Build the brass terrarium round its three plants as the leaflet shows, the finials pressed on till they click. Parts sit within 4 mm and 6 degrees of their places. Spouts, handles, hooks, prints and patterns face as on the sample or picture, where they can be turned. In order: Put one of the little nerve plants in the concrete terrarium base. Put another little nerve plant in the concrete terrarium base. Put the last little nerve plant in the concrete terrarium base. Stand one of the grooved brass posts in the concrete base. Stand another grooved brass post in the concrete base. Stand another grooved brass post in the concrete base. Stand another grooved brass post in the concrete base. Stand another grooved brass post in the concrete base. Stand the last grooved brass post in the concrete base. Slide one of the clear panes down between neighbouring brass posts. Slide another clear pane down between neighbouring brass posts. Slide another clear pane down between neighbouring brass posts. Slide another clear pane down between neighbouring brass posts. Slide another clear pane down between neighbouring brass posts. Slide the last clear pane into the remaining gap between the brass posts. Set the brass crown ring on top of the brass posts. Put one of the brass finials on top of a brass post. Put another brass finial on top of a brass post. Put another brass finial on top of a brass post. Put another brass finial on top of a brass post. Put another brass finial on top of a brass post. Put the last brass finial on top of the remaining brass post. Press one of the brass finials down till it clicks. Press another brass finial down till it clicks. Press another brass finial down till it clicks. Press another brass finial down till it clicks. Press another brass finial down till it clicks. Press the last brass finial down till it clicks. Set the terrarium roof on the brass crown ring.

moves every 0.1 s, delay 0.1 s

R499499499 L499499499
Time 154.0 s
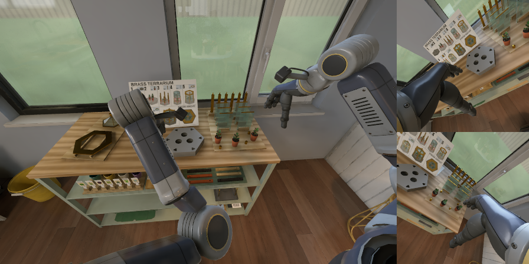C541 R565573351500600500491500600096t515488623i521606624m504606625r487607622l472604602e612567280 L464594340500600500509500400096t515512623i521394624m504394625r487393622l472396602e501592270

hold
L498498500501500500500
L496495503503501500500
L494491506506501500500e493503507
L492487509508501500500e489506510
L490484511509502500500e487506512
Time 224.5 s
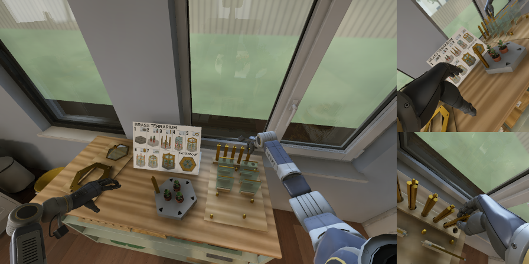C541 R575665391500600500517500599005t515535624i524556625m506554625r491540558l479540552e580613286 L401658318519594528446534423096t515512623i521394624m504394625r487393622l472396602e419634226

R500496499t500509498i499494498m500498500r499501499l500501499
R500491499t500508498m500499500
R501486498t500507498m500498499r499501499
R501479498r500502499e506494503
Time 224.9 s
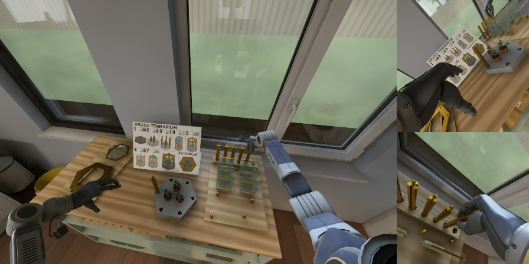C541 R575663390500600500517500599005t515535624i524556626m506554626r490541557l478542551e581613286 L401658318519594528446534423096t515512623i521394624m504394625r487393622l472396602e419634226

R500472499e508492504
R499464498t500508497i498493497e507491505
R497458496500499500500t501509497e507490505
R494453492499497500500i498493497m500497499
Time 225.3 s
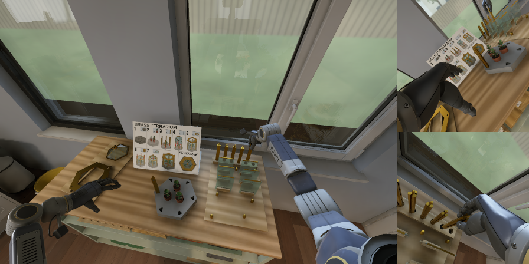C541 R574649390500600501517499599005t515534624i524555625m506554625r490543556l478542551e584609287 L401657318519594528446534423096t515512623i521394624m504394625r487393622l472396602e418634226

R490452487499495500500
R484454482499493500500
R477459476499490500500
R471468470499488500500
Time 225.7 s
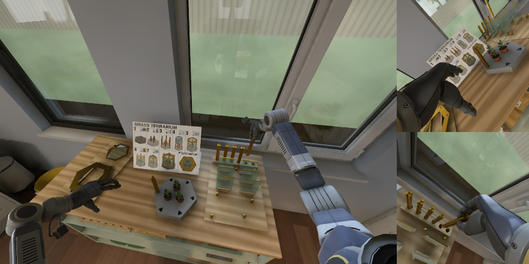C541 R569630384500600500508500600005t515534624i524556625m506554625r490543556l478542551e587607288 L401658318519594528446534423096t515512623i521394624m504394625r487393622l472396602e418634226

R466478466498486500500e504501495
R462488464497484500500e502504494
R460495464497483500500e498508494
R458501465498483500500e495510494
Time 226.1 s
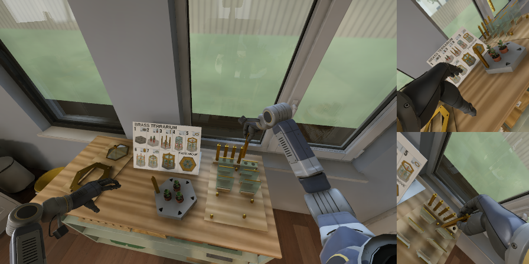C541 R554621370501600498486502599005t515534624i524556625m506554625r490543556l478542551e588609285 L401658318519594528446534423096t515512623i521394624m504394625r487393622l472396602e418634226

R457504466498484500500e494510495
R456505467498483500500
R456505468498483500500i498492497m501498499
R456504470498483500500
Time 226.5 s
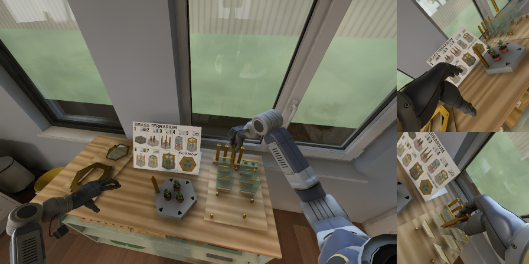C541 R538623357502600496465505594005t515534624i524556625m506554625r490543556l478542551e586612283 L401658319519594528446534423096t515512623i521394624m504394625r487393622l472396602e418634226

R455504471498483500500
R454504472498484499500t501510497i499495498m500496497e488500509
R453504473498484499500e487498511
R453504475498484499500e484498512
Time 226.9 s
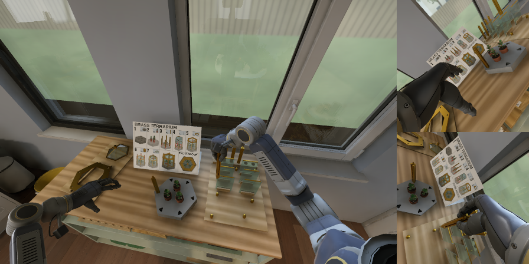C541 R515625344505600494441508580005t515534624i524556625m507554625r490543556l478542551e579614286 L401658319519594528446534423096t515512623i521394624m504394625r487393622l472396602e419633226

R453505476499483500500e481497513
R452507477499483499500e479496515
R452508478499484499500m499497499e476495515
R451508480499484499500e474494515
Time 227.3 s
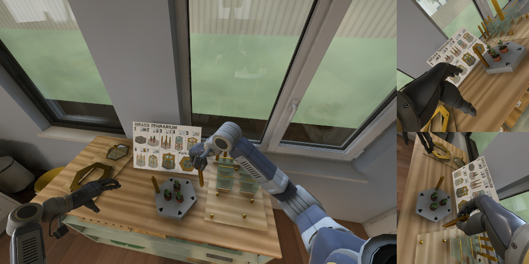C541 R494628334509599494422511562005t516535624i524556625m506554624r490543556l478542551e570612293 L401658319519594528446534423096t515512623i521394624m504394625r487393622l472396602e419633226

R452509482499484499500e472494514
R452511483499485500500e470494513
R452514484499485500500e468493511
R453517485500485499500e466493509
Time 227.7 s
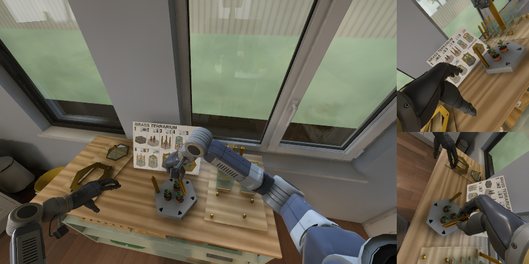C541 R473633326512599494410513542005t515535624i524556625m506554625r490543556l478542551e557609299 L401658319519594528446534423096t515512623i521394624m504394625r487393622l472396602e419633226

R454520487500486499500e466494506
R459524490500487500500e469496503
R467527492500489500500
R478529494500493500500
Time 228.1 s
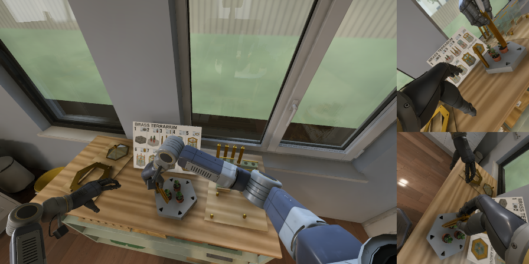C541 R455641322515599496404515524005t515535624i524556625m506554625r490543556l478542551e546607301 L401658319519594528446534423096t515512623i521394624m504394625r487393622l472396602e419634226

R488528496500496500500
R496523498
R500516499
R502509499
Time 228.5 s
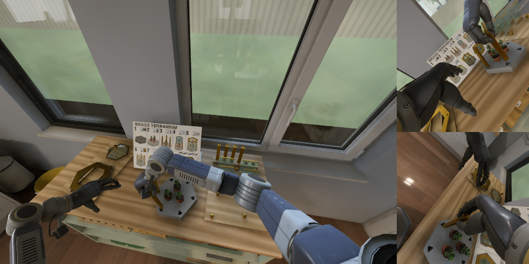C541 R448654320516599497403516517005t515535624i524556625m506554625r490543556l478542551e540609298 L401658319519594528446534423096t515512623i521394624m504394625r487393622l472396602e419634226

R502504499
hold
R501499500
hold
